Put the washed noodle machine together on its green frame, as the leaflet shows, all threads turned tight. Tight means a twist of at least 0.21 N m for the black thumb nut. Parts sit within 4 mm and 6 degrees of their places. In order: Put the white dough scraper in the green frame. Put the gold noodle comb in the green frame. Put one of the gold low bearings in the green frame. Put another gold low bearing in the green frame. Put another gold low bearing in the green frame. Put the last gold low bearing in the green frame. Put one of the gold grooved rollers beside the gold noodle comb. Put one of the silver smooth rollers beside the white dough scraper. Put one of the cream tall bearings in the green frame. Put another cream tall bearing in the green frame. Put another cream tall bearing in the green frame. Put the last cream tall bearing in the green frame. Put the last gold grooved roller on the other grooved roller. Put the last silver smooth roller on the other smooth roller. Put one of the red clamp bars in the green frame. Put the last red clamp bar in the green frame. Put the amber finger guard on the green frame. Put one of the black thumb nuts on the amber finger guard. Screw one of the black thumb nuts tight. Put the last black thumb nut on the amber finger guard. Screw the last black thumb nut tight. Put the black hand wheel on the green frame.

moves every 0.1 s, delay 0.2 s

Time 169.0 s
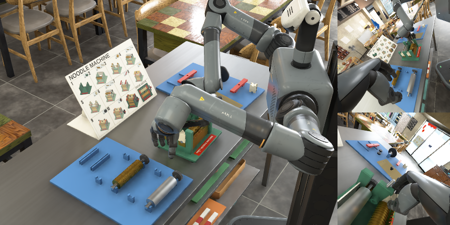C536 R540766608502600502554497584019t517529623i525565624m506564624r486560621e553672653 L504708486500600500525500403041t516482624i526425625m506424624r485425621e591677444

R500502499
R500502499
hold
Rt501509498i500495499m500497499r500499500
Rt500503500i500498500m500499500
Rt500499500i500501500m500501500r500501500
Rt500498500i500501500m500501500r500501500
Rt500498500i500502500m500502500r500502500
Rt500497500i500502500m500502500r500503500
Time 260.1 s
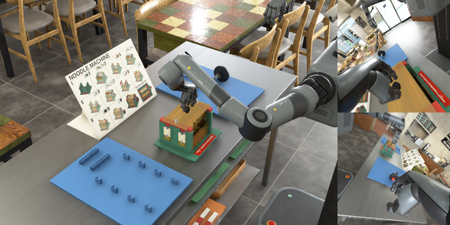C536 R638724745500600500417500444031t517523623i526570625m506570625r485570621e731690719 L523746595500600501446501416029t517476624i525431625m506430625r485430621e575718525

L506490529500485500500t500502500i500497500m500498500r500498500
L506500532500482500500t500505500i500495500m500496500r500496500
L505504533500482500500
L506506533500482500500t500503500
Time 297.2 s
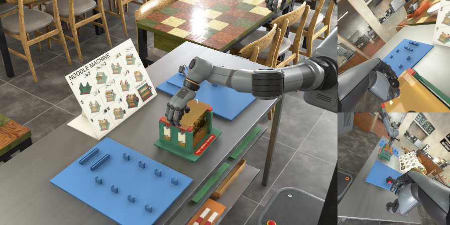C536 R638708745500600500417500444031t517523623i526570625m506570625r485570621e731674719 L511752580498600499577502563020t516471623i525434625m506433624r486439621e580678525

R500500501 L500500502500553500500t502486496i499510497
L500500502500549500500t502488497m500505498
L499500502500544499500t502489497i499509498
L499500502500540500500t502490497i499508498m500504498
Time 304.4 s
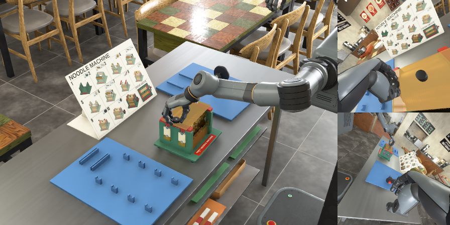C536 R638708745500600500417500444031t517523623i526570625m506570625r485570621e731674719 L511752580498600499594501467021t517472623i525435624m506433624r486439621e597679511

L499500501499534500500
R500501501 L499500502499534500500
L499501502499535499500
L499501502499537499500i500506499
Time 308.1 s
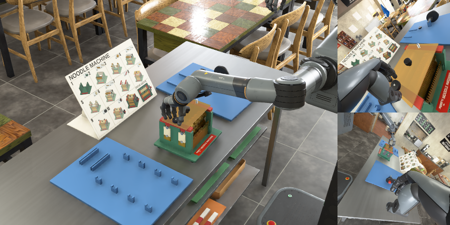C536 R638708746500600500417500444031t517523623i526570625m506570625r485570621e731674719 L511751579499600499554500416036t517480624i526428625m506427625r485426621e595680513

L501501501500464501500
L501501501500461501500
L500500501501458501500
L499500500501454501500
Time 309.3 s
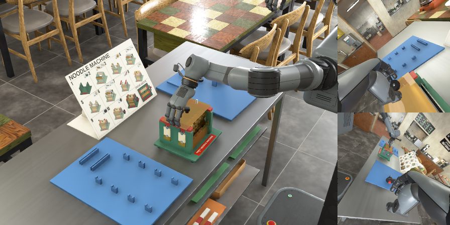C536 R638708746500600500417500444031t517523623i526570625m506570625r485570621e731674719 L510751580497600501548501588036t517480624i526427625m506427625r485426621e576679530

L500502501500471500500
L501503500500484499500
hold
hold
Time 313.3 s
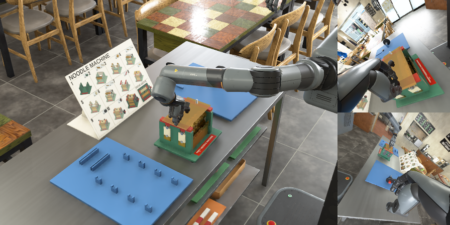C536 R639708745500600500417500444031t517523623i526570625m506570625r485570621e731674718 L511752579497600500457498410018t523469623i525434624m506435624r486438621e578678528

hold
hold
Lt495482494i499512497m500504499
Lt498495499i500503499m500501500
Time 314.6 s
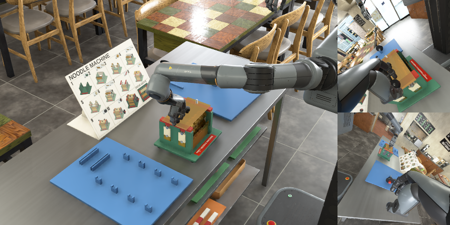C536 R638708745500600500417500444031t517523623i526570625m506570625r485570621e731674719 L511752579498600499446498416034t522478623i526426624m506428624r485429621e574678533

L501487499500499500500
L501474499t500499500
L502461501500499500500
L503457509t499500500
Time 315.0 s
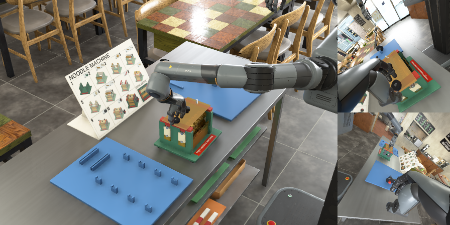C536 R638708745500600500417500444031t517523623i526570625m506570625r485570621e731674719 L511750579498600499446498416040t517482623i526425624m506426624r485425621e574677532

L507470527500498500500
L511487544500497499500m500499500r500501500
L512499551500496499500t500496500i500502500m500500501e495493510
L512505552500496500500t500499500e493493513
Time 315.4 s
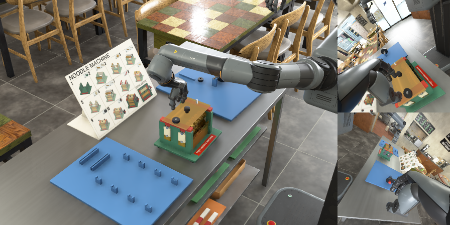C536 R638708745500600500417500444031t517523623i526570625m506570625r485570621e731674719 L512734584497600499448498415040t517482623i526425624m506426624r485425621e577675531

L513507552501496500500t500495500i500502500m500501500e492495515
L514508552501496500500t500501500i500500501m500501500
L514508552501496500500
L513508552500496500500
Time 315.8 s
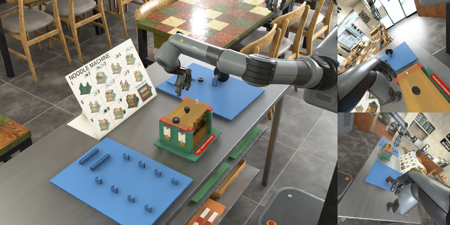C536 R638708746500600500417500444031t517523623i526570625m506570625r485570621e731674719 L518735607498600499453498412037t517479623i526426624m506425625r485426621e574672536

L513508552500496500500i500500499e489495527
L513508552501496500500e490495529
L513507552501496500500e491497530
L513507552501496500500e491498532
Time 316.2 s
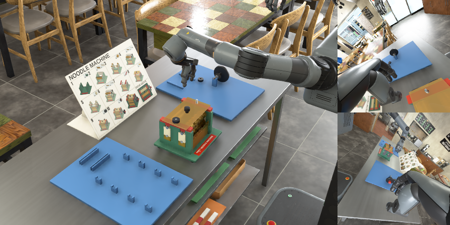C536 R638708745500600500417500444031t517523623i526570625m506570625r485570621e731674719 L524738630499600498459498409038t517481623i526426625m506426625r485426621e569671547

R500500500 L512507552501496500500e492498535
L513508552501496500500e494499537
L512508552501496500500e494506536
L512508552501496500500e495510536
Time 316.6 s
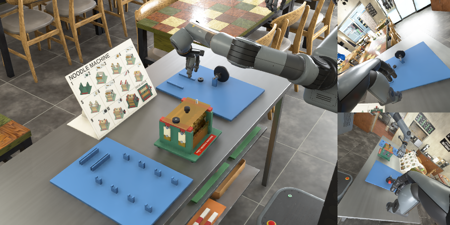C536 R638708745500600500417500444031t517523623i526570625m506570625r485570621e731674719 L530741654499600499464499407038t517481623i526426624m506426625r485426621e565670562

L513508552501496500500
L513508552501495501500
L512507553501495501500
L512508552500496500500e508508547
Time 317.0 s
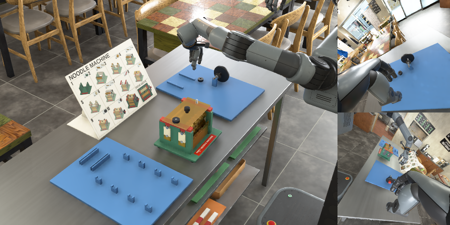C536 R638708746500600500417500444031t517523623i526570625m506570625r485570621e731674719 L536745677500600499470499405038t517481623i526426624m506426625r485426621e563673579

L512512551500496500500e511511548
L511518548501497501500e512518543
L508530536501497501500e510524535
L504540522e507527525
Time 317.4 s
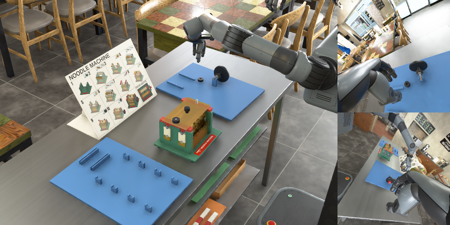C536 R638708746500600500417500444031t517523623i526570625m506570625r485570621e731674719 L542748700501600499476499403038t517481623i526426624m506426625r485426621e566677599

L501540509e504523514
L499535502
L499529499
L499523499
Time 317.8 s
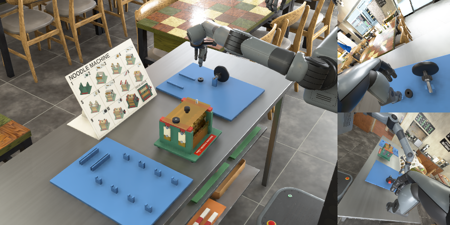C536 R638708746500600500417500444031t517523623i526570625m506570625r485570621e731674719 L545764711501600499478499402038t517481623i526426624m506426625r485426621e570688611

L500513500
L500504500
hold
hold
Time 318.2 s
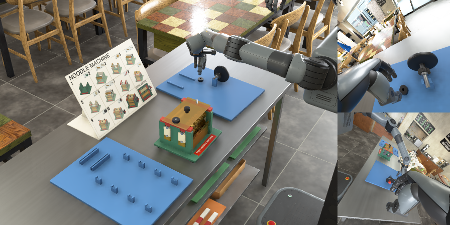C536 R638708746500600500417500444031t517523623i526570625m506570625r485570621e731674719 L544774711500600500479500402038t517481623i526426624m506426625r485426621e570694612

L501509499
L502520499501501500500
L501524500501502500500
L500523500
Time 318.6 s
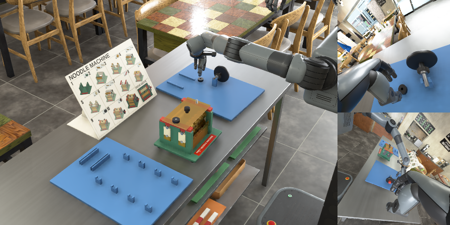C536 R638708745500600500417500444031t517523623i526570625m506570625r485570621e731674719 L545776711500600500478500402038t517481623i526426624m506426625r485426621e570695612

L501519500e504511505
L501514500e504507505
L501507500
L500503499
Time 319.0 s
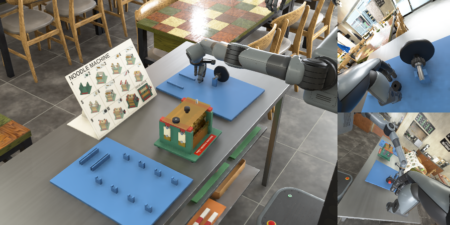C536 R638708746500600500417500444031t517523623i526570625m506570625r485570621e731674719 L545786711500600501477501403038t517481623i526426624m506426625r485426621e571702614

hold
Lt500498500i500502500m500503500r500503500
Lt500493500i499507500m500509500r501509500
Lt500489500i499511500m500512500r501511500
Lt500488500i499510500m500505500r500505500
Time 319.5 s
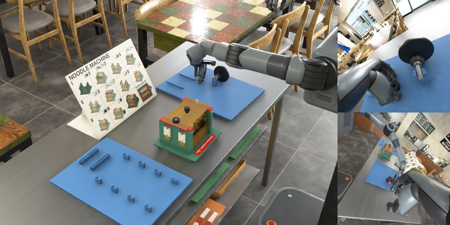C536 R638708745500600500417500444031t517523623i526570625m506570625r485570621e731674719 L545786711500600501477501403038t517481623i526426624m506426625r485426621e571703615

Li500504500m500505500r500505500
Lt500498499i500499500m500501499r500504500
R500500502 L500503502t501488496i500505498m500505498r501506500
Lt502476492i499512496m500506497
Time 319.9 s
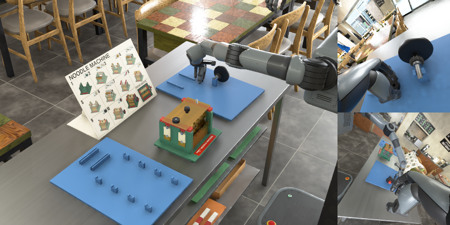C536 R638708745500600500417500444031t517523623i526570625m506570625r485570621e731674719 L545786710500600500477500403025t517476624i525436625m506435625r486435621e571703614

L500500501t503467489i499516495m500508498
L501491501t503470490i499516495m500508497
L500479501i499518494m500510496r500501500
R500500499 L499467499m500512495
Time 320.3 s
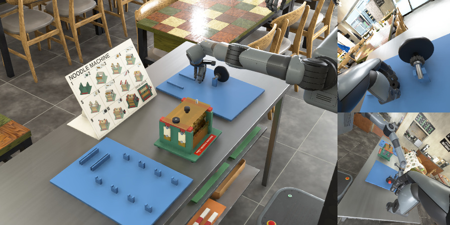C536 R638708746500600500417500444031t517523623i526570625m506570625r485570621e731674719 L545786711500600500477500403020t516473623i525436624m506436624r486441621e571703615

L500460498t505475491i499517494m500511496
L500458499t505476492i499516494m500510496e498472494
L500460500t505478493i499515495m500509497e501473495
L500467501t504479494i499514496
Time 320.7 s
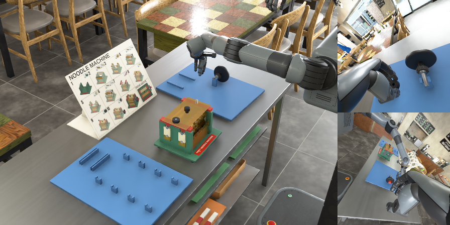C536 R638708746500600500417500444031t517523623i526570625m506570625r485570621e731674719 L545774711500600501477501403020t515472623i525436625m506436625r486442621e569694611

L500476500t503480494m500508497
L499487500t503481494i499513496
L500496500t503482495m500507497
Lt503483495
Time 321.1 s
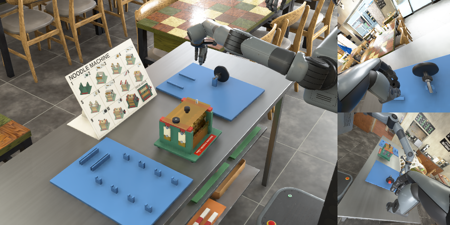C536 R638708746500600500417500444031t517523623i526570625m506570625r485570621e731674719 L545759711500600501477501403020t517473623i525435625m506436625r486442621e569685609

Li499512496
Lt502483495
Lt502482495
R500501500 L500499499t502480494i499513495
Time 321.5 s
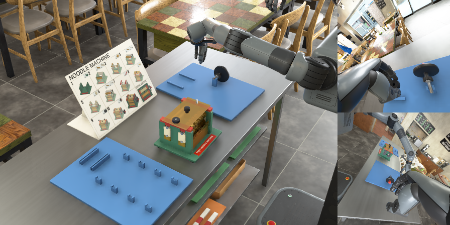C536 R638708746500600500417500444031t517523623i526570625m506570625r485570621e731674719 L545758711500600501477500403021t517473623i525436625m506437625r486442621e569685609

R500504500e500504500 Lt502479494m500507497e501501500
R500508500e500509500 L500499500t503479494e501503500
R500512500e500513500 Lt503478493i499514495m500508497e501506499
R500515500e500515500 Lt503477493e501508498
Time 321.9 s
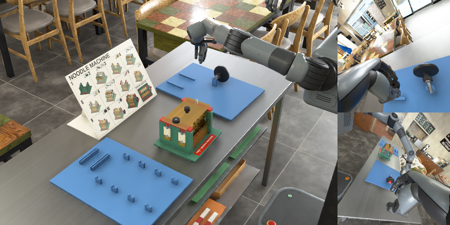C536 R638709746500600500417500444031t517523623i526570625m506570625r485570621e731674719 L545758711500600500477500403020t516473623i525436624m506437624r486442621e569685609

R500517499e500517500 Li499515495e501509498
R500518499e500519500 Le501510498
R500518500e500518500 Le502510499
R500516500e500516500 L500500500e502510499
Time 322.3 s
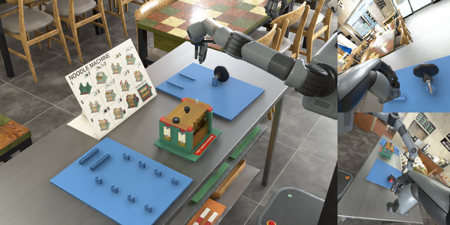C536 R638716745500600500417500444031t517523623i526570625m506570625r485570621e731681718 L545758711500600501477500403020t516473623i525436624m506437624r486442621e570688608

R500513500e500513500 Le501508499
R500510500e500510500
R500505499e500505500
Re500501500
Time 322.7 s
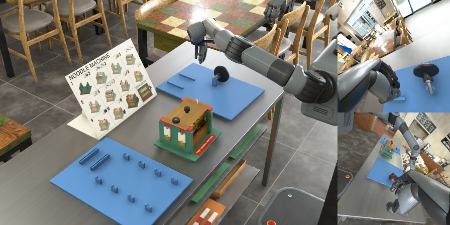C536 R638723746500600500417500444031t517523623i526570625m506570625r485570621e731688718 L545758711500600501477501403020t516473623i525436624m506437624r486442621e570692608

hold
hold
L500501500
hold
L500495497
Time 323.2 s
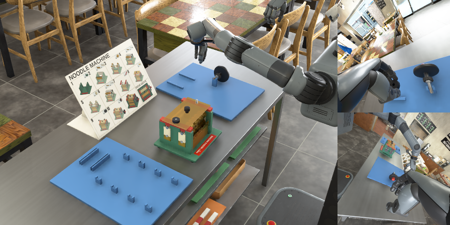C536 R638724745500600500417500444031t517523623i526570625m506570625r485570621e731689718 L545758711500600501477501403020t516473623i525436624m506437624r486442621e571693608

R500500500 L499482491500501500500
L497476479500502500500
L496480463500504500500
L494487450499505500500t504478493e490484455
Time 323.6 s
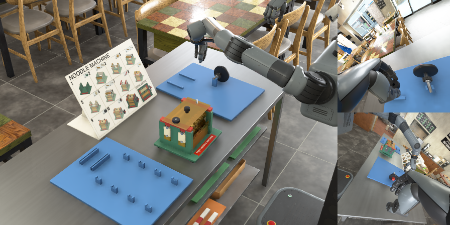C536 R638724746500600500417500444031t517523623i526570625m506570625r485570621e731690718 L545755709500600500476500403020t516473623i525436624m506437624r486442621e570691605

L493491445499506500500e493485453
L494492445500506499500e495489453
L494493446499506499500
L494493446499506500500
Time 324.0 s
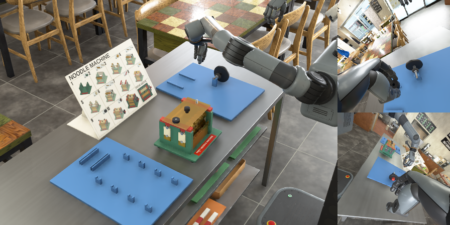C536 R638724745500600500417500444031t517523623i526570625m506570625r485570621e731689718 L542748690499600500470500405020t516473623i525436624m506437624r486442621e566684587

L493493446499506500500
L493493446499506499500e505500458
L494493446499505499500e508500460
L494492446499505500500e509502461
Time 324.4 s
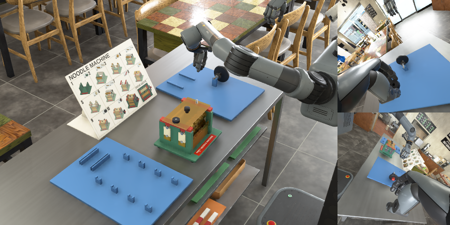C536 R638724746500600500417500444031t517523623i526570625m506570625r485570621e731689718 L539745666499600500462500408020t517473623i525436624m506437624r486442621e566683566

L493492446499506500500e511503463
L493493446499506499500e512504466
L493493445499506499500e513506468
L493497447499506500500e514507470
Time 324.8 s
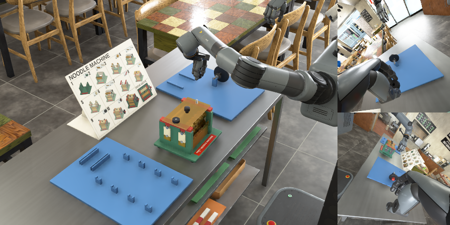C536 R638724746500600500417500444031t517523623i526570625m506570625r485570621e731689718 L536741642498600500454499411020t517473623i525436624m506437624r486442621e570683548

L494505449499505500500e513507474
L495513459499504499500
L497519477
L499519492499501500500
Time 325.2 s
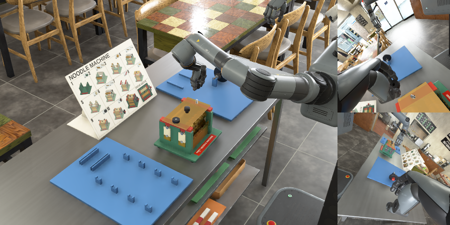C536 R638724745500600500417500444031t517523623i526570625m506570625r485570621e731690718 L533741619498600500447499415020t517473623i525436624m506437624r486442621e576686534

L500510499
L500502500
hold
hold
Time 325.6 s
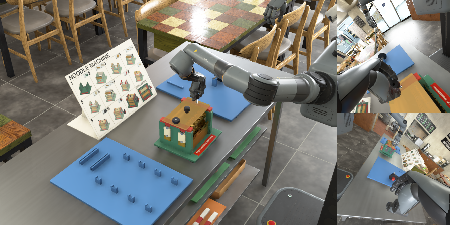C536 R638724746500600500417500444031t517523623i526570625m506570625r485570621e731690718 L532747613498600499445499416020t517473623i525436624m506437624r486442621e577688532

hold
hold
hold
L500500500
hold
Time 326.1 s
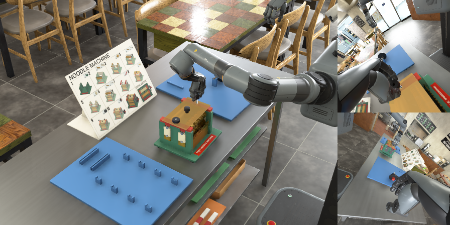C536 R638724746500600500417500444031t517523623i526570625m506570625r485570621e731690718 L532747613498600499445498416020t517473623i525436624m506437624r486442621e577688532

hold
L501500499501500499500
L503500498501500498500
hold
L501500499
hold
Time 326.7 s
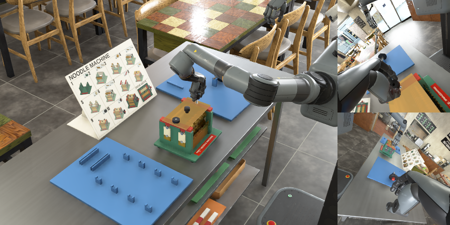C536 R638724746500600500417500444031t517523623i526570625m506570625r485570621e731690718 L533747612500600500445500416020t517473623i525436624m506437624r486442621e577688531

hold
L500500500501500500500
L501501500
L501502500
L500503500
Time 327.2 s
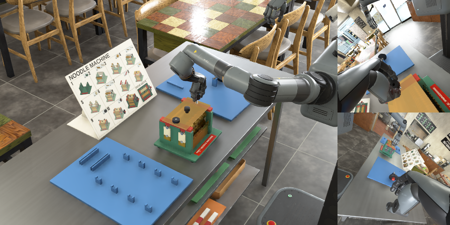C536 R638724746500600500417500444031t517523623i526570625m506570625r485570621e731690718 L533747612500600501445501416020t517473623i525436624m506437624r486442621e577689531

L500504500
L500504500
R500500500
hold
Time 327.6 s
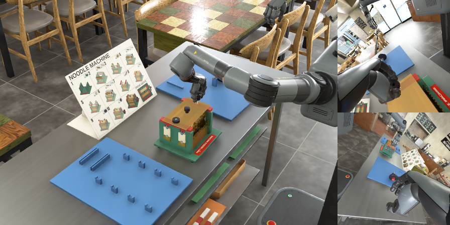C536 R638724745500600500417500444031t517523623i526570625m506570625r485570621e731690718 L533748612500600501445501416020t517473623i525436624m506437624r486442621e577689531

L500502499
hold
hold
L500502499
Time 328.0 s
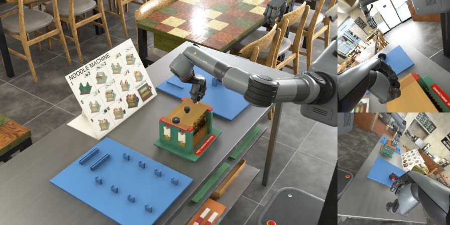C536 R638724746500600500417500444031t517523623i526570625m506570625r485570621e731690718 L533749612500600501445501416020t517473623i525436624m506437624r486442621e577689531

L500505499
L500506499
L500505499
L501503499
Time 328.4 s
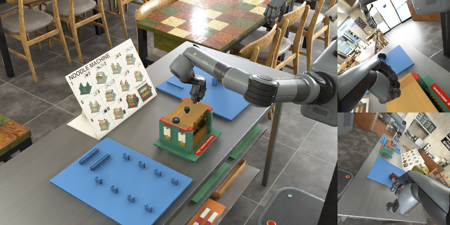C536 R638724746500600500417500444031t517523623i526570625m506570625r485570621e731690718 L533750612500600501445501416020t517473623i525436624m506437624r486442621e577689531

hold
hold
hold
L501501499500503499500t503483496i499511497m500506498
L500501499500514500500t501494499i500504499m500502499
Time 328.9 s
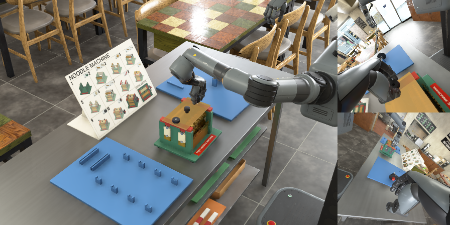C536 R638724746500600500417500444031t517523623i526570625m506570625r485570621e731690718 L533751613500600501445501416020t516473623i525436624m506437624r486442621e577689531

L500501498500527500500t500499500i500501500m500501500
L500501498500540500500t500499500i500501500m500501500e481498532
L500502498500550501500
L500502498500554501500
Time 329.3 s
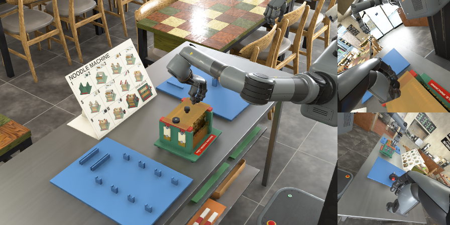C536 R638724746500600500417500444031t517523623i526570625m506570625r485570621e731690718 L533751612500600502429501430022t516474623i525435625m506436625r486442621e574689536

L499501498500553501500e485501536
L499501499500545500500i500502499
L499501499499534500500t501497499i500503499m500502499
L500501499499519501500t500496499m500503499
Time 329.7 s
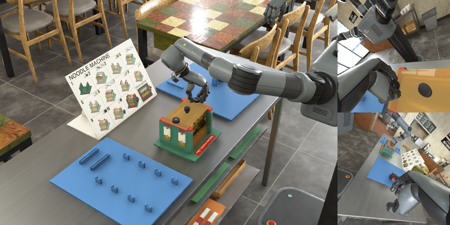C536 R638724746500600500417500444031t517523623i526570625m506570625r485570621e731690718 L533751612500600502400500500023t516475624i525435625m506436625r486442621e566689551

L500501499500507501500t501496499i500501500m500502499r500495500
L500500499500501500500t501492499i500502500r500499500
Lt501488498i500504499m500503499
Lt501489498
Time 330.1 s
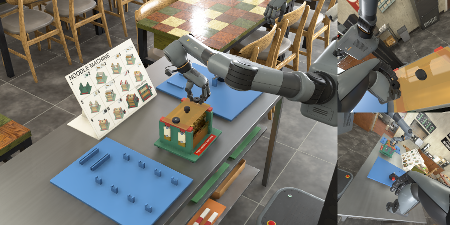C536 R638724746500600500417500444031t517523623i526570625m506570625r485570621e731689718 L533751612500600502405499532023t516475623i525435624m506436625r486441621e564690556

L499500499t500497500i500501500m500501500r500499500
L499500500500499500500t500502500i500499500m500499500
L499500500500492500500t500503500i500499500r500497500
L499500500500482500500t500503500i500498500m500498500r500497500
